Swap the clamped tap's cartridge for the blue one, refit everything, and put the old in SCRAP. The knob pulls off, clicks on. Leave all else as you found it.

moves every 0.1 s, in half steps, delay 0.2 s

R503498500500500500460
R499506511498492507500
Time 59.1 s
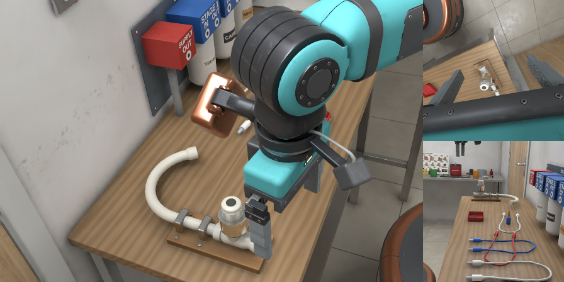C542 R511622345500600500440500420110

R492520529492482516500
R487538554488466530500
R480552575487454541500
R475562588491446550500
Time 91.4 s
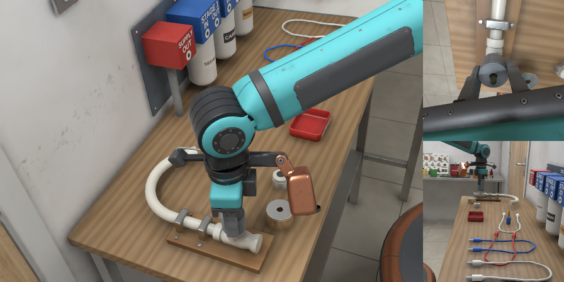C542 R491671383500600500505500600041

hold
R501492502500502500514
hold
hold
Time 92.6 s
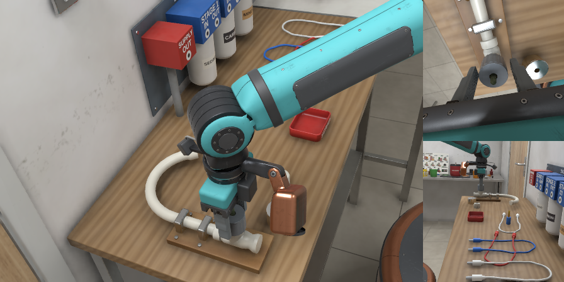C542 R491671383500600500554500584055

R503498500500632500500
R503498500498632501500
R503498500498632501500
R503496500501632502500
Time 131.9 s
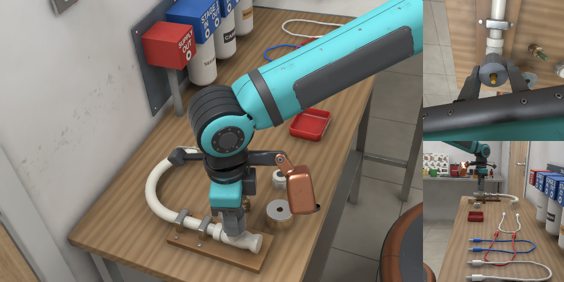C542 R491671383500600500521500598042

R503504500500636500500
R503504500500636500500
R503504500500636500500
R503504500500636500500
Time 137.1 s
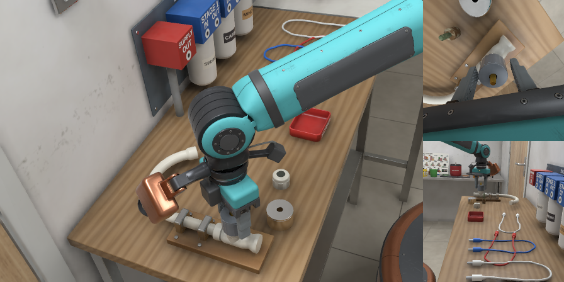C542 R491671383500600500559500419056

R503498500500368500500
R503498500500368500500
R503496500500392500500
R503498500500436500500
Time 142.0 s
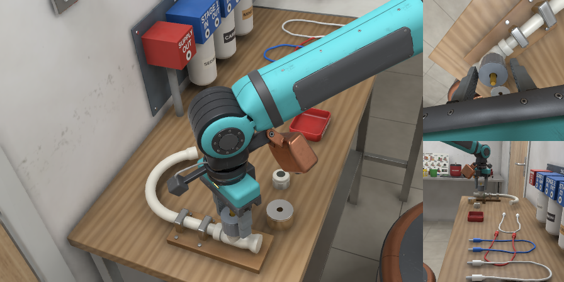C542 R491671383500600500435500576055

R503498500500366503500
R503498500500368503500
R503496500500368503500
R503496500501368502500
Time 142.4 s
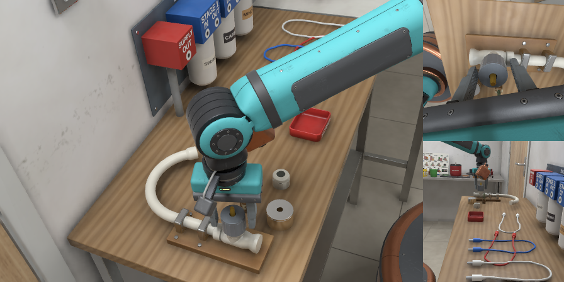C542 R491671383501600500400501505055

R503496500500368500500
R503498500500368500500
R501498502500368500500
R501498502498368501500
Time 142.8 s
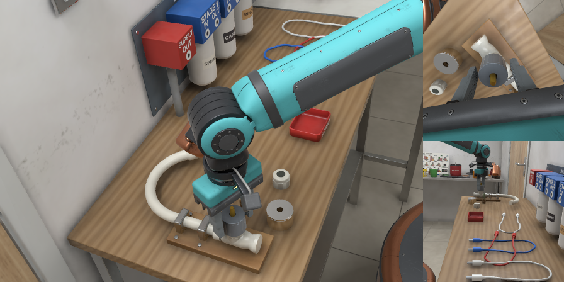C542 R491671383500600500428500430055

R503496500498368501500
R503496500498368501500
R503496500498366501500
R503498500498366501500
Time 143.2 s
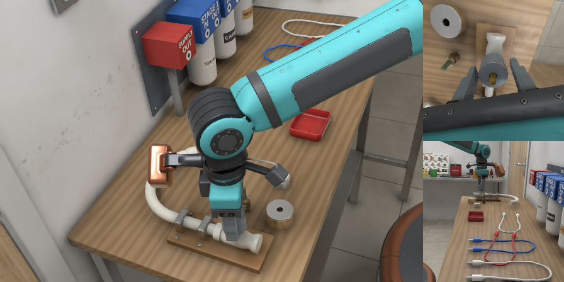C542 R491671383501600500501500400055

R503498500500368500500
R503498500500368500500
R503496500500368500500
R501496502498368501500
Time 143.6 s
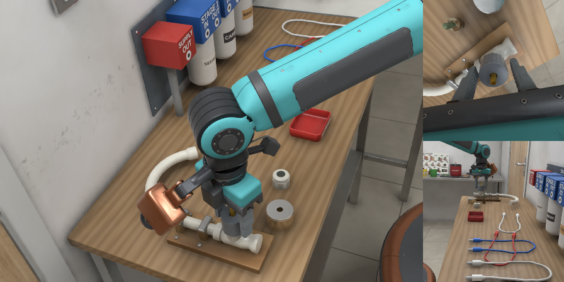C542 R491671383500600500574500433055

R501496502498376501500
R503498500500414500500
R503498500500456500500
hold
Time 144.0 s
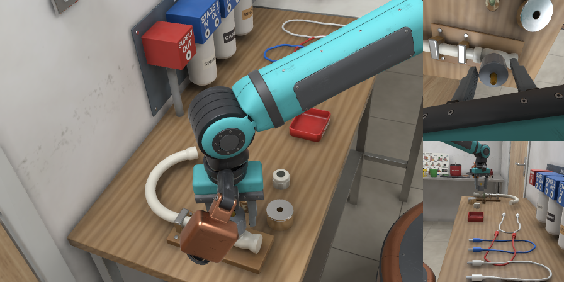C542 R491671383500600500600500507055

hold
hold
R503498500500502500460
R503498500500500500460
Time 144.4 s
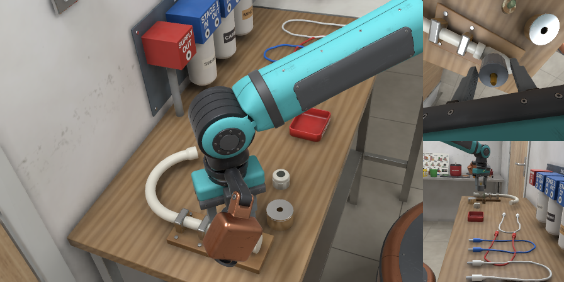C542 R491671383500600500596500527055

R503496500500500500460
R503496500500500500490
R503496500500508500490
R503498500500546500490
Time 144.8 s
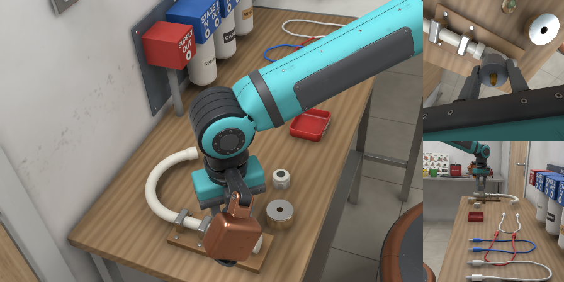C542 R491671383500600500596500526042

R503498500500590500500
R503498500500620500500
R503498500500630500500
R503498500500632500500
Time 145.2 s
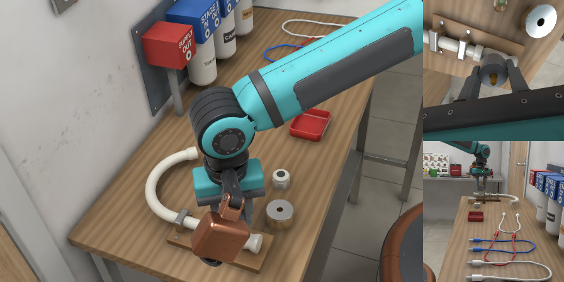C542 R491671383500600500600500503042

R503498500500632500500
R503498500500632500500
R503498500500632500500
R503498500500634500500
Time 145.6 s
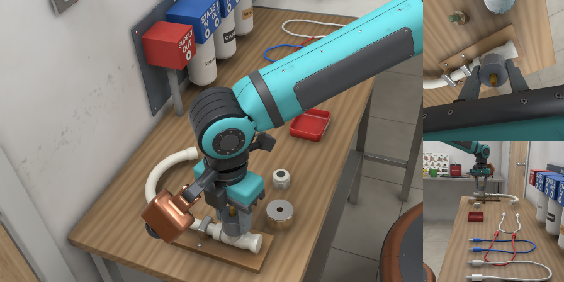C542 R491671383500600500571500430042

R503498500500634500500
R503496500500632500500
R503496500500632500500
R503496500500632500500
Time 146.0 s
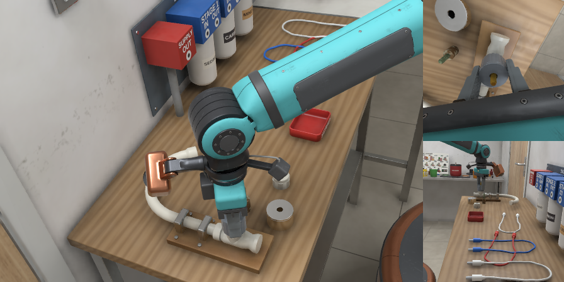C542 R491671383500600500497500400042

R503496500500634500500
R503496500500632500500
R503496500500632500500
R503496500500632500500
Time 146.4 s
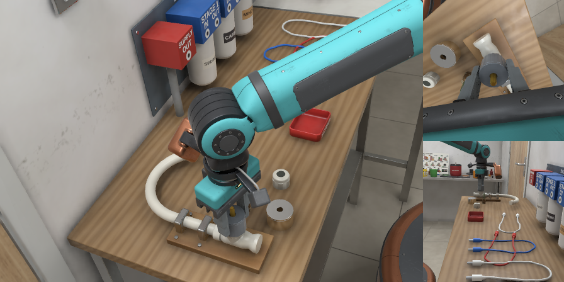C542 R491672383500600500425500434042

R503496500500634500500
R503496500500634500500
R503496500500632500500
R503496500500632500500
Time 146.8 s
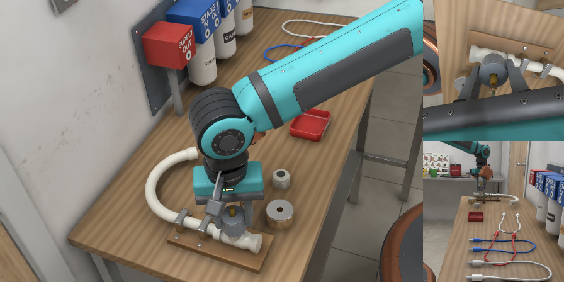C542 R491672383500600500400500509042

R503496500500624500500
R503496500500588500500
hold
hold
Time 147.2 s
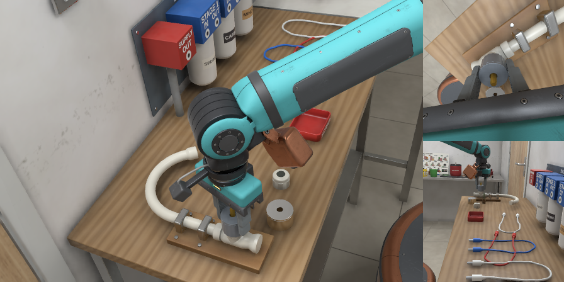C542 R491672383500600500438500579042

hold
hold
R503496500500500500514
hold
hold
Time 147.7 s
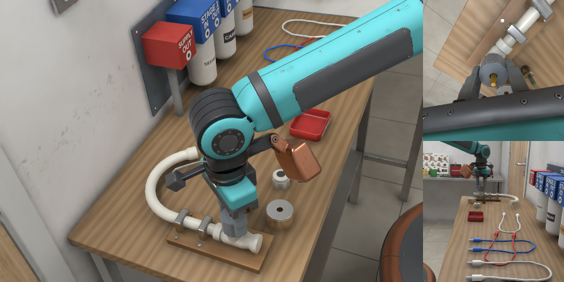C542 R491672383500600500454500589042

hold
R501498502500476500500
R503498500500432500500
R503498500500392500500
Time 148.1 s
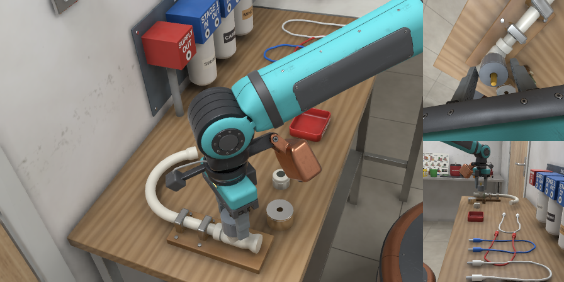C542 R491671383500600500454500589056

R503498500500372500500
R503498500500368503500
R503498500500368503500
R503496500500368503500
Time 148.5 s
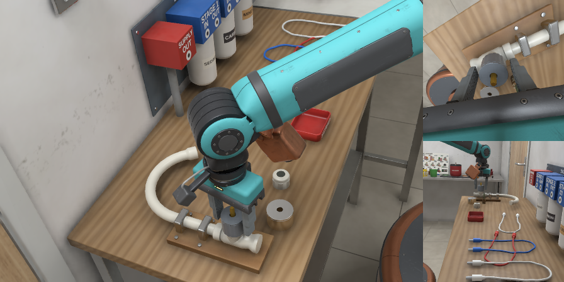C542 R491672383501600500415501553056

R503496500500368500500
R503498500500368500500
R503498500500368500500
R503498500500368503500
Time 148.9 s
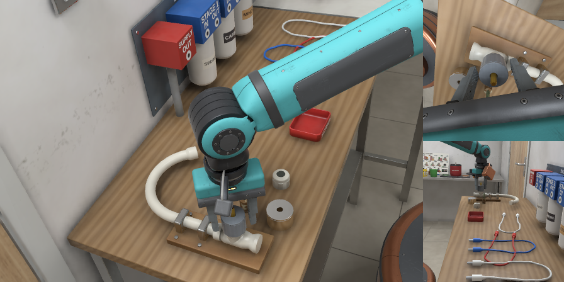C542 R491672383500600500403500475056

R503496500500368503500
R503496500500368503500
R503496500500366500500
R503498500500366500500
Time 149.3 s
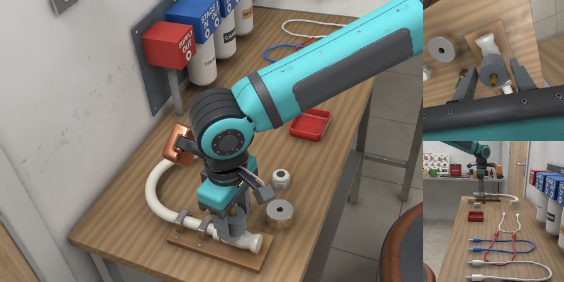C542 R491672383500600500452500412056

R501498502500368500500
R501498502498368501500
R503496500498368501500
R503496500498368501500
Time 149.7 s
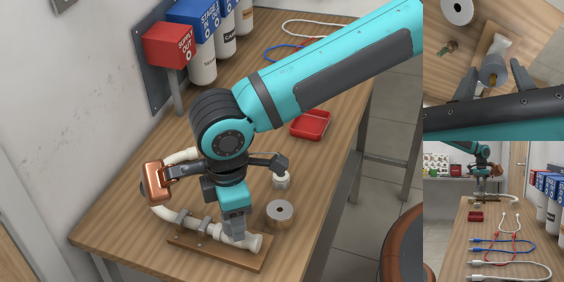C542 R491672383500600500532500405056

R503496500500368500500
R503498500500368500500
R503498500500368500500
R503498500500392500500
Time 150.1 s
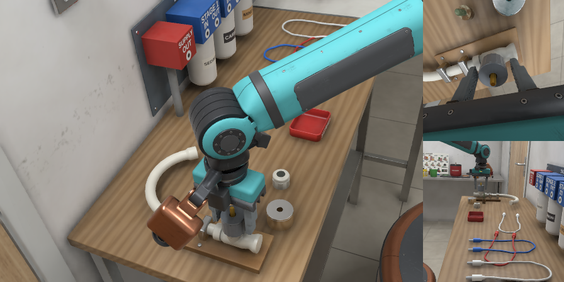C542 R491672383500600500591500458056

R501496502500436500500
hold
R503498500499496498500
R503498500
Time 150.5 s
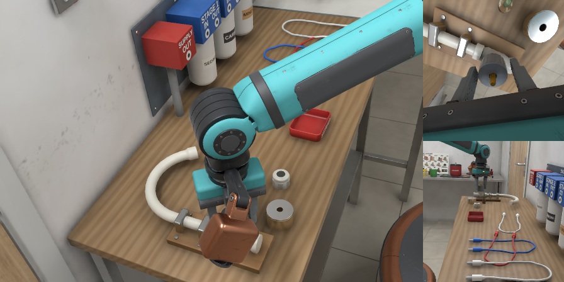C542 R491672383500600500597500524056

R503498500500500500500
hold
R503496500500500500460
R503496500500500500460
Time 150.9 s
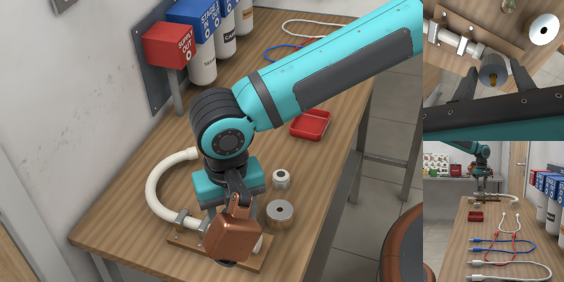C542 R491672383500600500596500526056

R503496500500500500460
R503498500500500500490
R503498500500524500490
R503498500500568500490
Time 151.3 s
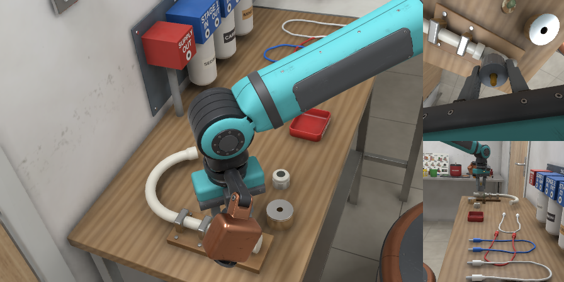C542 R491672383500600500596500526042

R503498500500608500500
R503498500500628500500
R503498500500632500500
R503498500500632500500
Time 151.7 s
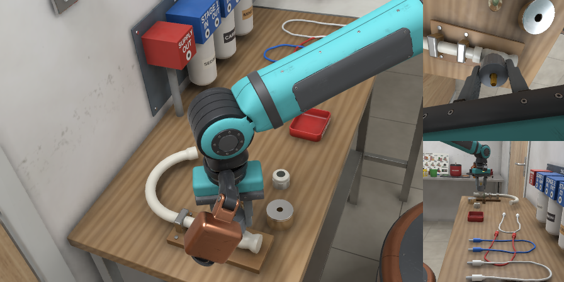C542 R491672383500600500600500493041

R503498500500632500500
R503498500500632500500
R503498500500634500500
R503498500500634500500
